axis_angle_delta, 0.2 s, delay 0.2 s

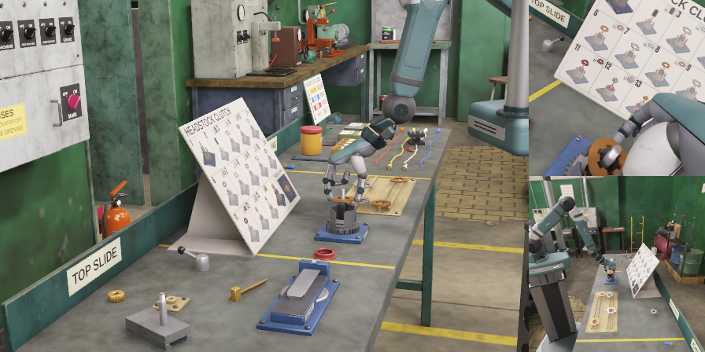R 108 500 88, -21 11 -97, 44 90 0, 30, tips 16 15 124, 15 76 126, 6 43 69. Base. Camera -1414 890 543, 96 -13 -25, -14 -99 -2

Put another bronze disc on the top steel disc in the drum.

position: 0.0 0.0 -1.9; rotation: -0.23 -0.63 0.74 2.2; gripper: 1.5; thumb: 0.0 0.8 -0.1; index: 0.1 -0.7 -0.1; middle: 0.0 0.0 -0.3
base: 0.0 0.0 0.0
